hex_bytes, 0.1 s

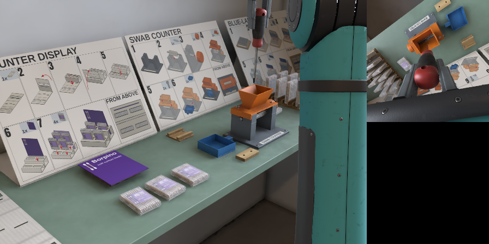R 198 178 1106, 0 100 0, -89 0 -46, 32. Camera 500, 0 39 92, 100 0 0

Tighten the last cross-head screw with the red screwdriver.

7E08397FA80180057FCD2
